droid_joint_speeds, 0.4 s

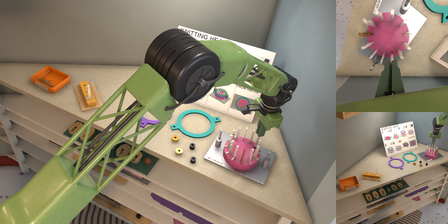R joints 13 51 74 0 55 19, 1003 -212 110, 0 0 -100, 53 85 0, 4. Torso joints 618. Camera 142 -464 1004, 56 44 -70, 66 -75 5

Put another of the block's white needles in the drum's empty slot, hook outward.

[0.00, 0.02, 0.02, 0.00, -0.04, 0.00, 1.00, 0.000]
